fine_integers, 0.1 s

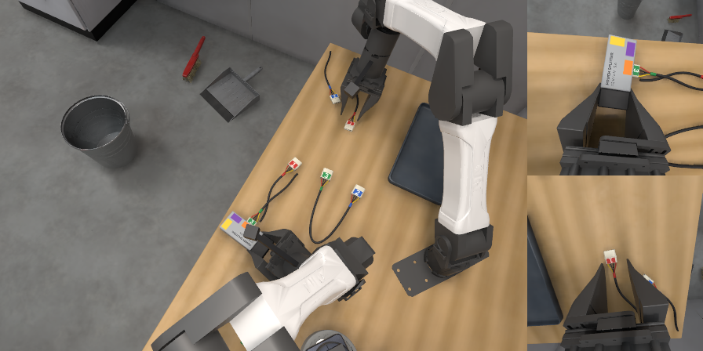R 431 -297 38, -18 23 -96, 75 67 2, 38. L 245 26 17, 54 28 -79, 46 -89 0, 45. Camera 89 84 729, 37 -17 -91, -42 -91 0
43127,-29702,3752,-11712,-26250,-2066,3774,24515,2619,1708,-27571,-6631,-9400,4470

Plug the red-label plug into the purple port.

42413,-29898,2577,-11776,-26117,-1983,3787,24512,2608,1706,-27572,-6634,-9395,3470
